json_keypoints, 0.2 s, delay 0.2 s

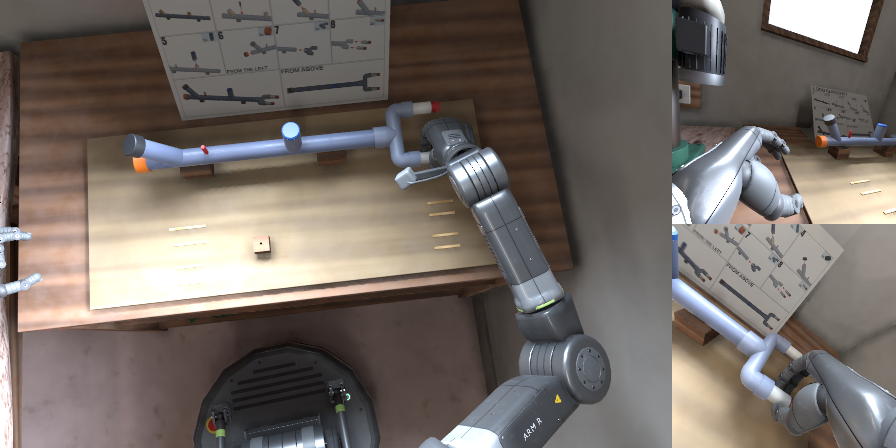R 535 -423 79, 0 1 -100, 100 -7 0, 18, tips 15 29 124, 24 62 125, 6 62 125, -10 43 56, -22 42 51. L 479 308 110, 21 -79 -57, -94 -1 -33, 57, tips 15 -11 124, 24 -83 126, 7 -83 125, -10 -40 66, -21 -39 59. Base. Camera 247 -180 1019, 20 -5 -98, -19 -98 1
{"right": {"points": [534.4, -423.4, 199.0, 515.9, -421.2, 78.9, 553.4, -423.9, 79.0], "thumb": [14.9, 29.2, 124.0], "index": [23.9, 61.8, 125.3], "middle": [5.7, 61.7, 125.4], "ring": [-10.4, 43.2, 55.9], "little": [-22.1, 41.8, 51.1]}, "left": {"points": [454.1, 403.1, 178.5, 443.0, 307.8, 96.7, 515.9, 308.4, 122.6], "thumb": [14.9, -10.6, 124.4], "index": [24.3, -82.8, 125.9], "middle": [6.6, -83.1, 125.1], "ring": [-9.8, -39.8, 66.0], "little": [-21.1, -39.5, 59.2]}, "base": [0.0, 0.0, 0.000]}

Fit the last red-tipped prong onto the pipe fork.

{"right": {"points": [533.7, -422.7, 204.2, 510.4, -420.0, 84.1, 557.7, -423.5, 84.3], "thumb": [15.1, 22.7, 124.2], "index": [23.9, 68.9, 125.4], "middle": [5.7, 69.3, 125.5], "ring": [-10.5, 42.3, 57.3], "little": [-21.5, 41.2, 51.9]}, "left": {"points": [454.0, 402.7, 178.8, 442.7, 307.4, 96.9, 515.7, 308.0, 122.8], "thumb": [14.5, -10.7, 124.4], "index": [24.3, -83.0, 125.9], "middle": [6.7, -83.2, 125.1], "ring": [-9.9, -39.7, 65.9], "little": [-20.8, -39.5, 59.3]}, "base": [0.0, -0.1, -0.001]}
